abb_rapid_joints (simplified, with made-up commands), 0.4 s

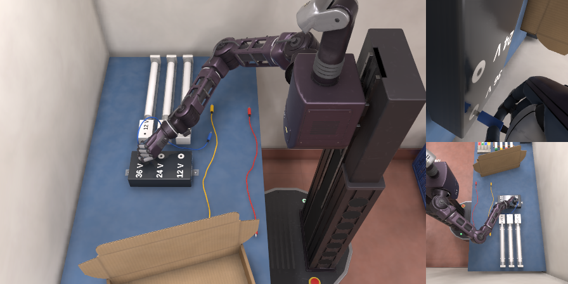R joints 52 38 -81 103 -4 -35 -7, 572 -39 78, 89 -14 -43, 11 99 -8, 2, tips 16 29 90, 15 48 91, 5 38 52, -8 36 47, -18 35 43. Torso joints 655. Base. Camera 301 737 1211, 2 -58 -81, -100 -1 -1
MoveAbsJ [51.8,38.0,-81.4,102.5,-4.0,-34.6,-7.1], v10, fine, tool0;
g_MoveTo 1.8;
Set_thumb [15.6,28.9,89.7];
Set_index [15.3,48.3,91.3];
Set_middle [5.1,38.1,52.2];
Set_ring [-8.4,36.4,46.9];
Set_little [-18.2,35.1,42.6];
Set_torso [655.3];
Set_base [0.0,0.0,0.0];

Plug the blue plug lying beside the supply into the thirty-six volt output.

MoveAbsJ [51.1,37.7,-81.2,101.7,-4.7,-34.0,-6.9], v20, fine, tool0;
g_MoveTo 0.3;
Set_thumb [17.2,38.4,86.0];
Set_index [17.3,38.9,85.7];
Set_middle [5.2,37.3,52.8];
Set_ring [-8.5,36.2,46.7];
Set_little [-17.7,34.3,43.1];
